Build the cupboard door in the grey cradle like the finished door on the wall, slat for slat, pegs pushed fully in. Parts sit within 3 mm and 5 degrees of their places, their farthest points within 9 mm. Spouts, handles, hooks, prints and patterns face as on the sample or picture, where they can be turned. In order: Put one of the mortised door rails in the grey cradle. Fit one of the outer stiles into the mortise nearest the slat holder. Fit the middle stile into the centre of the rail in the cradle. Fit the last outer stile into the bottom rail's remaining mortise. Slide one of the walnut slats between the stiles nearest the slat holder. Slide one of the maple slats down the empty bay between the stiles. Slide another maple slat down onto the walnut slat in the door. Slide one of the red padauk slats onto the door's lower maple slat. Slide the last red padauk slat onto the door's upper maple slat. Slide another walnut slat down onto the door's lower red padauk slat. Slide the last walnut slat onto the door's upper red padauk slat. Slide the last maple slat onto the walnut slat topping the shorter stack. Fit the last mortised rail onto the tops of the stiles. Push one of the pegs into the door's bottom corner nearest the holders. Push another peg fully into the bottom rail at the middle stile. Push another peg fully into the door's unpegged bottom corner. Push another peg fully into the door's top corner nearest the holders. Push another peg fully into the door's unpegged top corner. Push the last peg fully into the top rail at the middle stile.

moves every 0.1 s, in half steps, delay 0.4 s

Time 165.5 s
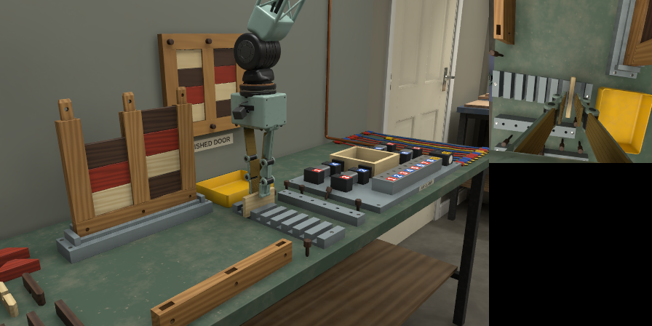C516 R509587500500600500431500573023e565409454

hold
hold
hold
hold
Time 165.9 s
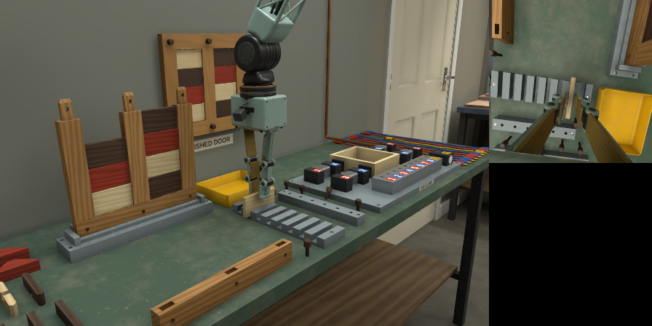C516 R509587500499600500432500573023e565409454

hold
R500488500
R500468500
R498440498
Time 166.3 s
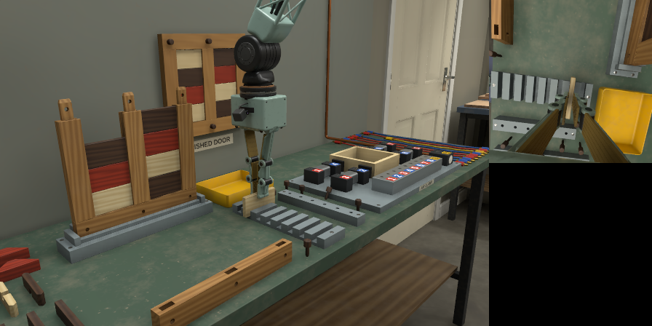C516 R509587500499600500432500573010e565409454

R496416498500500498500
R488400493496502494500
R479394489494504492500
R461400484491508486500
R445410475487510481500
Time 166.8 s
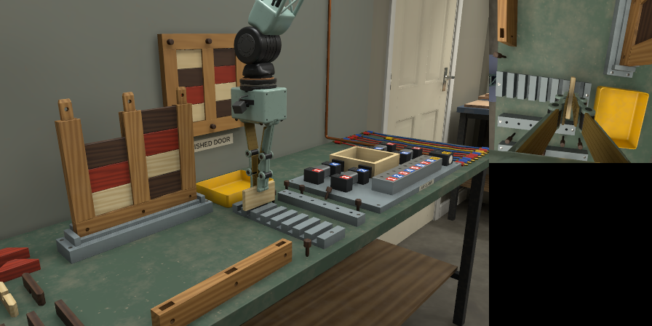C516 R508576500499600501432499573010e570403450

R428422468485510479500
R420432464489508481500
R416438462493504486500
R414440462496502492500
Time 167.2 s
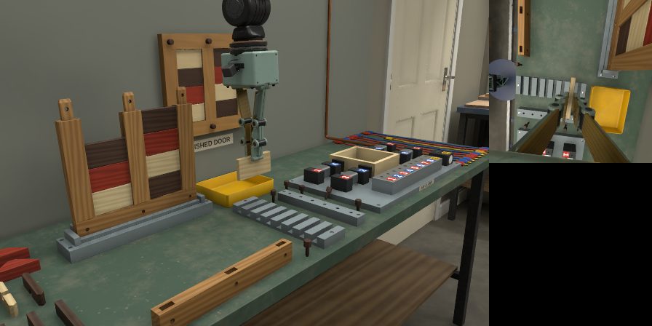C516 R503556497506600496435506576010e570399444

R414440462
R414438462502498502500
R414438462504496504500
R414438462504496506500
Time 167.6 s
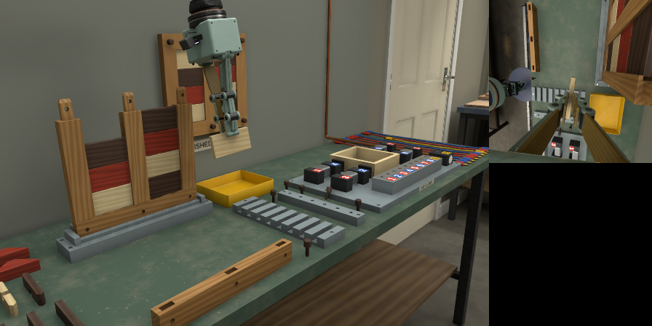C516 R484540489518598489441519578010e559407441

R414438462504496508500
R414438462503496510500
R414440462503496512500
R412440463503496512500
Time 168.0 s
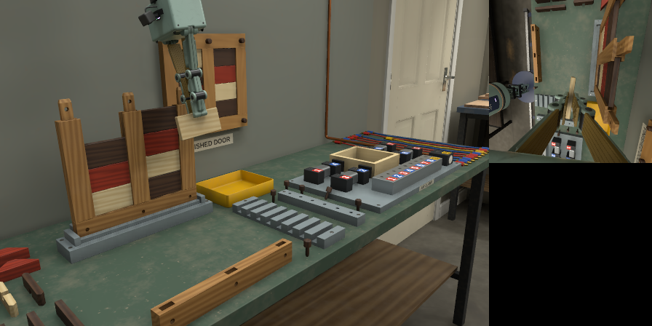C516 R468528482517598492439517577010e552410434

R410442465505494512500
R408444467505496514500
R411454473505496514500
R419466482503496512500
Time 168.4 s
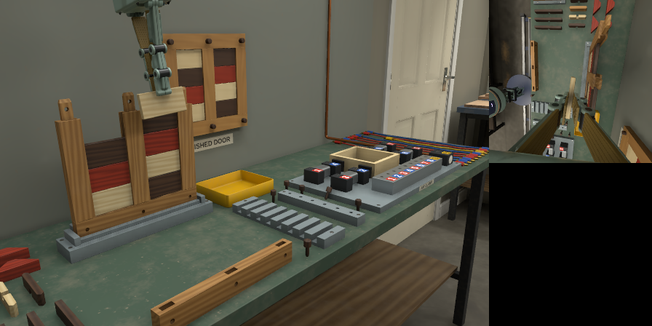C516 R448512473510599496436510576010e546413429

R434484491501498510500
R456500502
R476508509500500504500
R486510509500500504500
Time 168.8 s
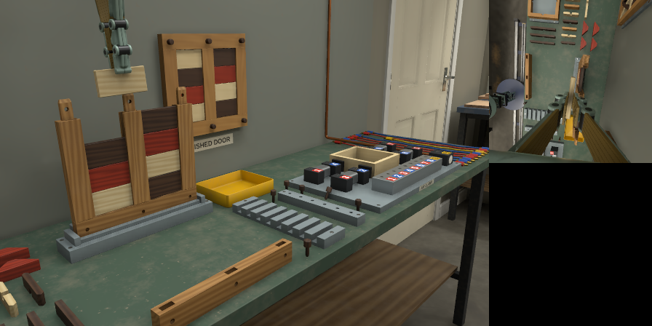C516 R430502468503600500433502574010e537420425

R494506504
hold
hold
hold
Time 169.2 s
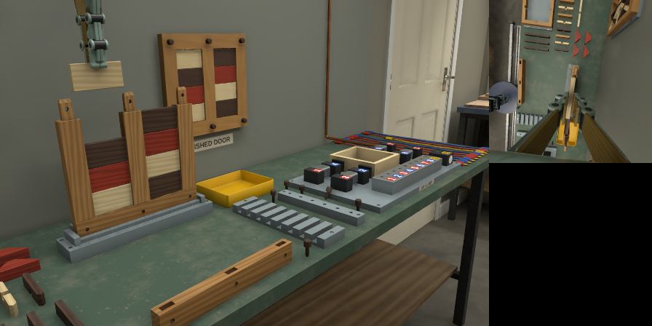C516 R423502468500600500432500574010e533427426

hold
hold
R498520502500498500500
R498540502500498498500
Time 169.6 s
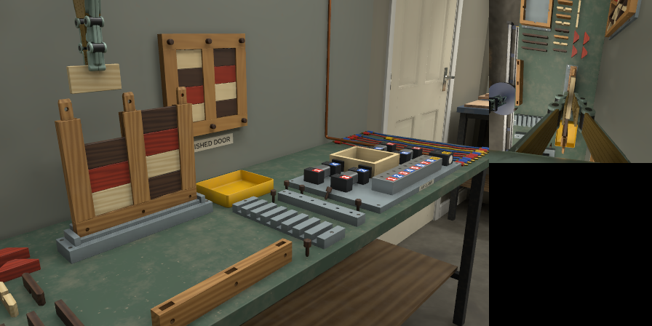C516 R423503469499600500432499574010e534426426

R498556502
R500556500
R500544500
R500532500
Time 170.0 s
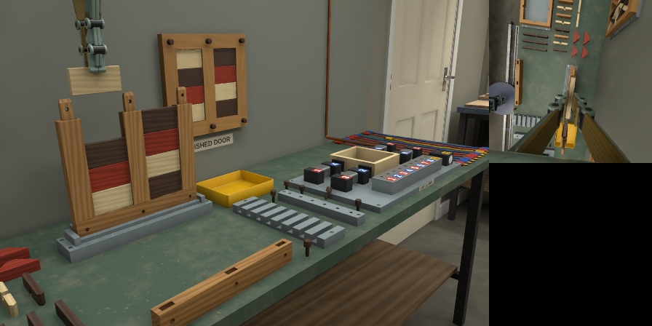C516 R423508469500600500432500573010e533427426

R500536500
R500550502
R500554502
R502546500
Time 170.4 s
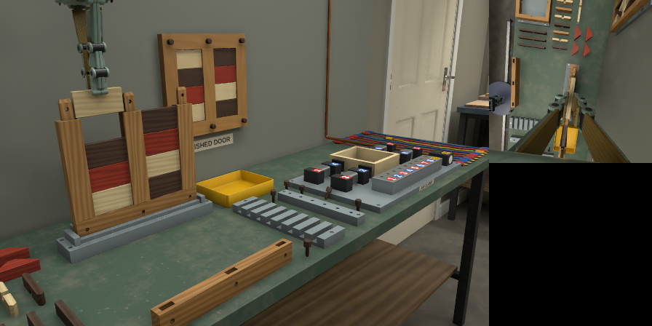C516 R423516469500600500432500573010e532428426

R502530500
R500518500
R502508500
R500502500
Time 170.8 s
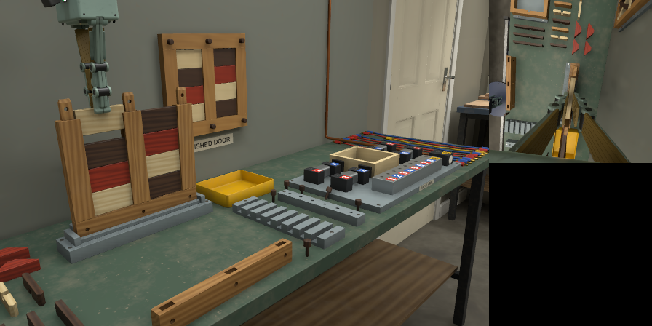C516 R423527469501600500432500573010e532429427

hold
hold
hold
hold
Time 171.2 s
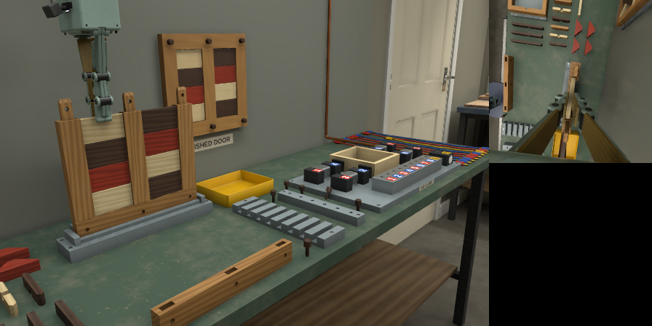C516 R423530469500600500432500573010e532428427

R500500500500500500515
hold
hold
hold
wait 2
